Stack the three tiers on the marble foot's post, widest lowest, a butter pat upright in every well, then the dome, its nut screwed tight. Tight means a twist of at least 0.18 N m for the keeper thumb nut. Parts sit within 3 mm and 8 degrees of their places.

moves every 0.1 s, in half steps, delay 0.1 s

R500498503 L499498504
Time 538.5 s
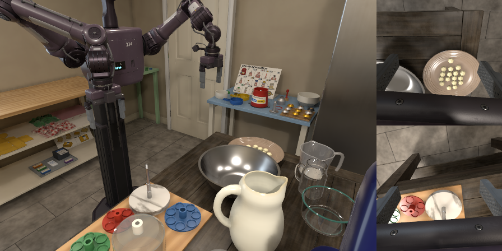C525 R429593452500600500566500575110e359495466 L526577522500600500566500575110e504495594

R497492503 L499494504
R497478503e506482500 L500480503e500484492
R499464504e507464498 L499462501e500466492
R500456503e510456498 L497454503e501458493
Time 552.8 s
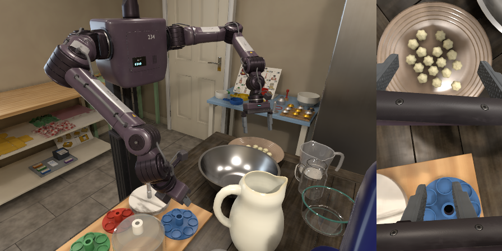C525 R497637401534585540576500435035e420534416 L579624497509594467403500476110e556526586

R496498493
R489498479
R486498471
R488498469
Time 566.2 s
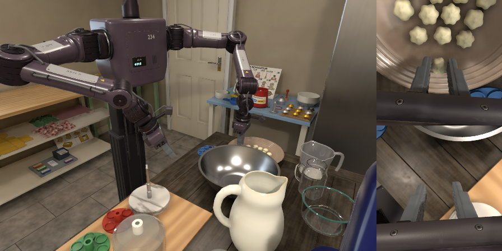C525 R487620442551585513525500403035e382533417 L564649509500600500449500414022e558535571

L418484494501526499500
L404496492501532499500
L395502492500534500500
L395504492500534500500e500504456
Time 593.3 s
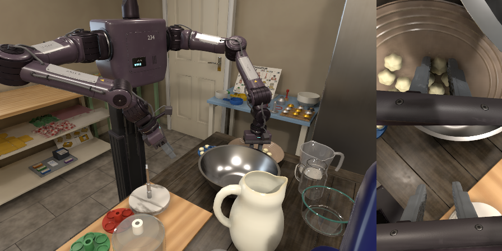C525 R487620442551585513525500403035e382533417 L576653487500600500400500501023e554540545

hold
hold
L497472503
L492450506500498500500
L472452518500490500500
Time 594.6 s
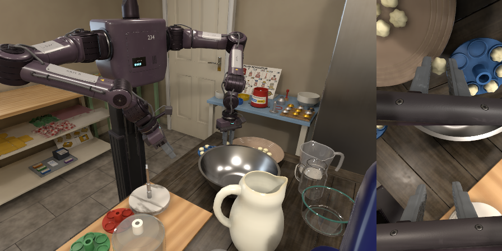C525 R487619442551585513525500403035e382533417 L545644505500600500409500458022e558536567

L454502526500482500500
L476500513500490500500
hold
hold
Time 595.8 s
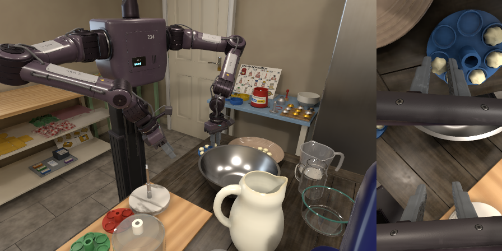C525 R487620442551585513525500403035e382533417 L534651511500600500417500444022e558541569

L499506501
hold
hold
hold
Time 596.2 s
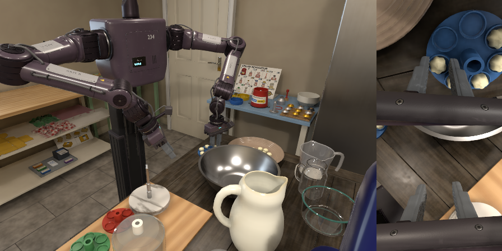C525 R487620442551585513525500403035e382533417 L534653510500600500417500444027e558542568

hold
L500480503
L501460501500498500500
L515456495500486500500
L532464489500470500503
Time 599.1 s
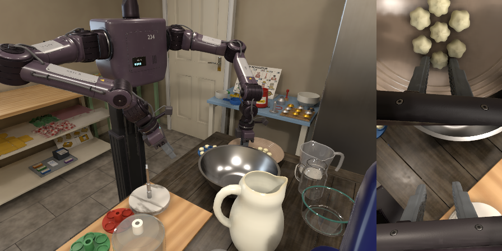C525 R487620442551585513525500403035e382533417 L565653498500600500507500400026e557545562

L499498501500500500497
hold
hold
hold
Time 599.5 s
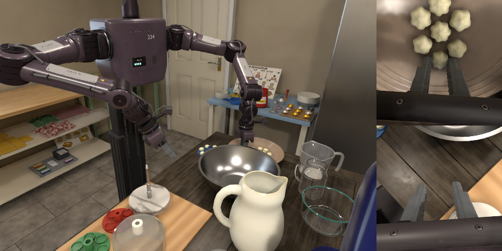C525 R487620442551585513525500403035e382533417 L565653498500600500507500400021e557545562

L499476501
L496454502499504499500
L486454500500520500500e504474504
L475466501500538500500e504476493
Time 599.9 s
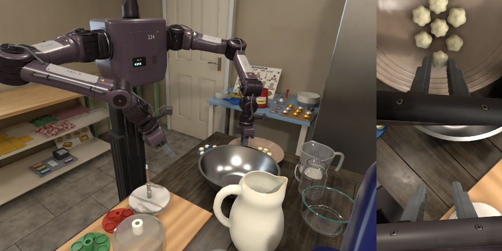C525 R487620442551585513525500403035e382533417 L565647498500600499504499400021e557543563

L462480500501558499500
L455494499501570499500
L452500499500574500500
L450502500500576500500
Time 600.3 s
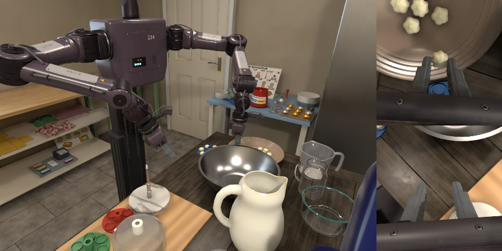C525 R487620442551585513525500403035e382533417 L556643497500600500458500409021e558539563

L450502497500576500500
L450500497500576500500
L452500499500576500500e498490476
L452502499500576500500e498486473
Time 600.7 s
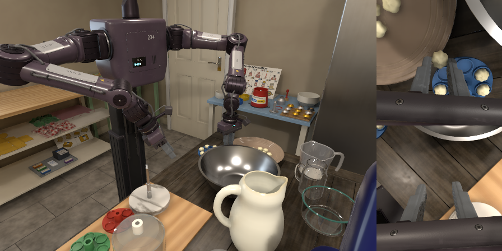C525 R487620442551585513525500403035e382533417 L546644496501600500415500448021e558538560

L455502499500572500500
L456500500501566501500
L467498500499552501500
L477500501499534501500
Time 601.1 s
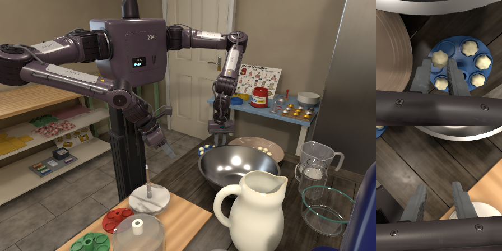C525 R487620442551585513525500403035e382533417 L537644496500600500400500494021e557535555

L489500503500516500500
hold
L499500501500500500500
L499500501
L499500501
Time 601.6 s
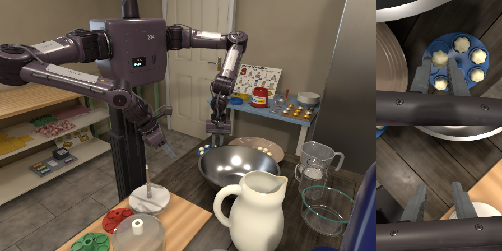C525 R487620442551585513525500403035e382533417 L534645496500600500401500510021e557535554

L500512503
L500526503
L500530503
L499526504
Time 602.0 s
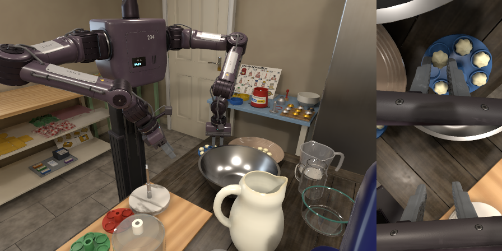C525 R486620442551585513525500403035e382533417 L534648496500600500401500510021e557537553

L499520504
L499516501500500500506
hold
hold
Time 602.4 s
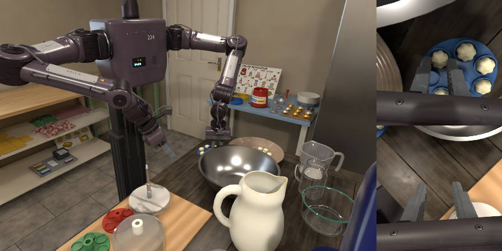C525 R487620442551585513525500403035e382533417 L534653496500600500401500510021e556539552

hold
hold
hold
L501474501
L509450503500504500503
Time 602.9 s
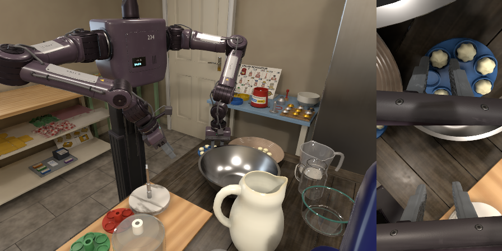C525 R487620442551585513525500403035e382533417 L534652496500600500401500510027e556539552

L535456500500518500500
L564474497500530500500
L588488494500540500500e500472500
L603498495500548500500
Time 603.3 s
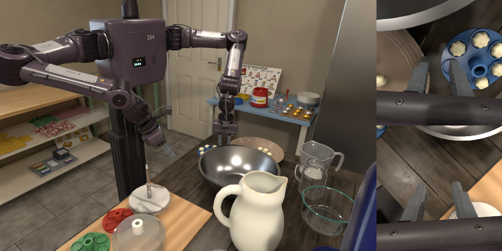C525 R486620442552585513525500403035e382533417 L544644495500600500404500527030e557534555

L606502492500550500500
Re506502500 L599502494500546500500e497504486
L575500496499536499500e498512490
L547500500499524499500e500510489
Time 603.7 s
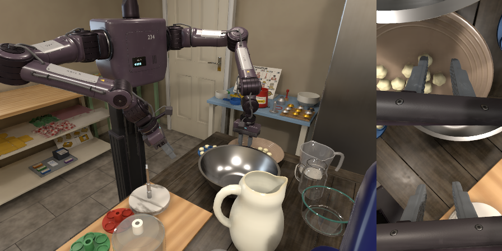C525 R487620442551585513525500403035e382533417 L567645493500600500419500559030e557531553

L523498502499512499500e500506489
Re506506500
L499500501
hold
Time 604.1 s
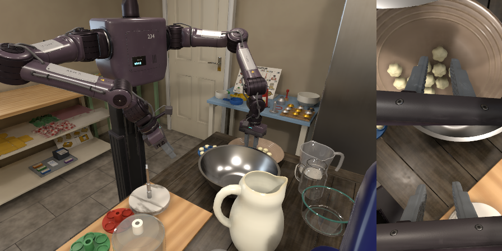C525 R487620442551585513525500403035e382533417 L572645493500600499424500565030e557532554

L500496500
hold
L499508501
L499524501
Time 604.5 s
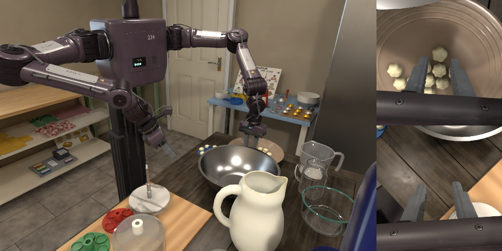C525 R487620442551585513525500403035e382533417 L572645493500600499424501565030e557532554

L497532503
L497530503
L499520501501500499500
hold
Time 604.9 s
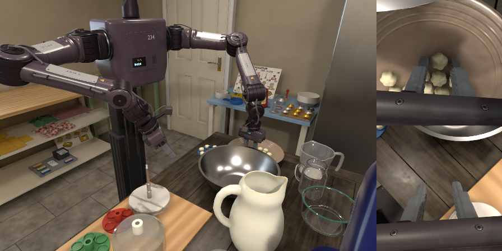C525 R487620442551585513525500403035e382533417 L572652493500600500424500565030e557536552

hold
L497498503500500500497
L499500504500500500496
hold
L499500501
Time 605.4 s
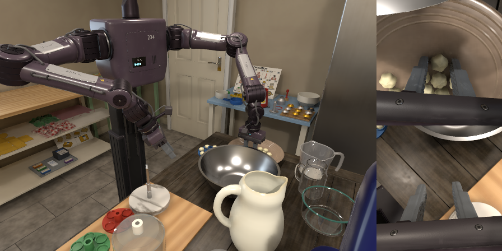C525 R487620442551585513525500403035e382533417 L572652493501600500424500565030e556537551

L499500501499500501497
L499498501
L499498501500500500497
hold
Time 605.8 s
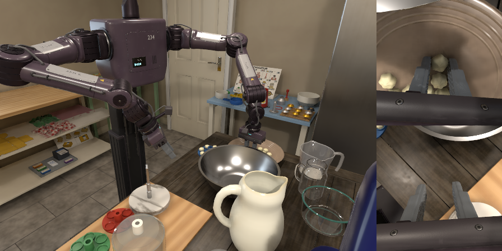C525 R487620442551585513525500403035e382533417 L572653493500600500424500565023e556537551

hold
hold
L497474503
L493450504500498500500
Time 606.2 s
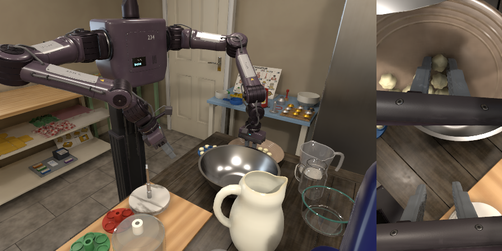C525 R487620442551585513525500403035e382533417 L572653493500600500424500565021e556537551

L471452511500488500500e506474517
L444468519500476500500e505482524
L419486525500466500500e505496524
L405498529500458500500
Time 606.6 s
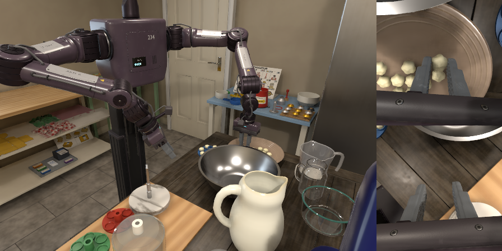C525 R487620442551585513525500403035e382533417 L563643496500600500416500555021e558531556

L401504530500456500500
L406504530500458500500
L426504524500468500500
L452502516500480500500
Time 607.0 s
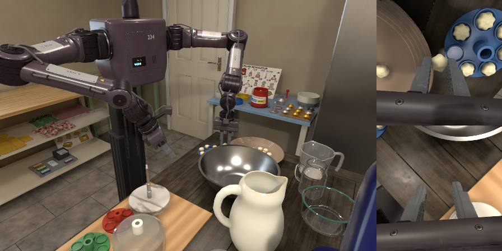C525 R487620442551585513525500403035e382533417 L542644502500600500403501526021e558534562

L476500508501490501500
L492498503
hold
hold
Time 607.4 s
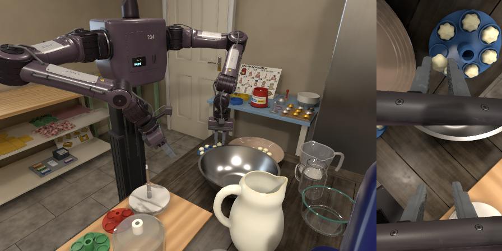C525 R487620442551585513525500403035e382533417 L538644503500600501402500519021e558535562

L500514503
L500528503
L499530504
L500526503497500500500
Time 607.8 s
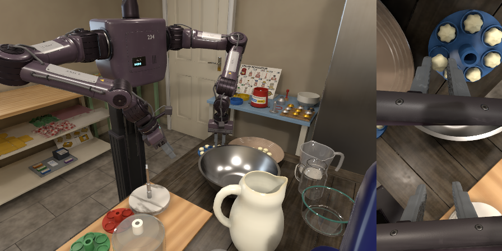C525 R487620442551585513525500403035e382533417 L538648503500600501402500519021e558537561

L499522501
L499516501500500500506
L499508501
hold
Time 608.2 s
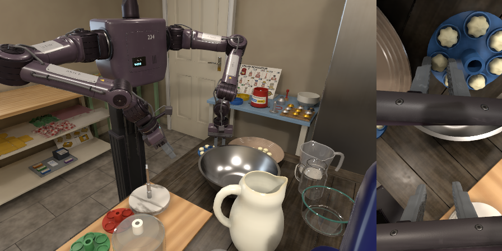C525 R487620442551585513525500403035e382533417 L538653503500600500402500519021e558540560

hold
hold
hold
R513498524 L499476501
R531498549 L501454501
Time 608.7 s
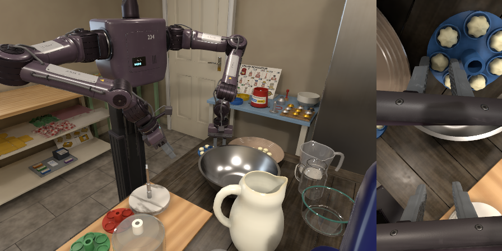C525 R487620442551585513525500403035e382533417 L538653503500600500402500519027e558540560

R546500571 L511434500500498500500
R557500586 L526424502500494500503
R562498591e610512496 L551440498500492500500e506466517
R562496591e612508501 L576468495500488500500e503476506
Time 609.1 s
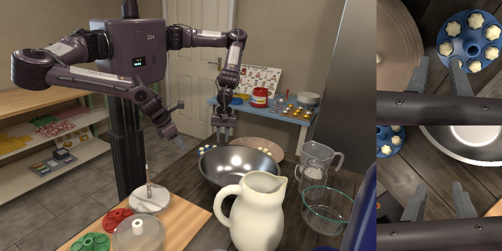C525 R496620456551585513525500403035e397536415 L541640503500600500401500517027e558533565

R561498593e615514515 L589488493500486500500
R561500590e614516525 L592498493500486500500
R558498590e609512530 L593500491500486500500
R558500590 L593500491500484500500
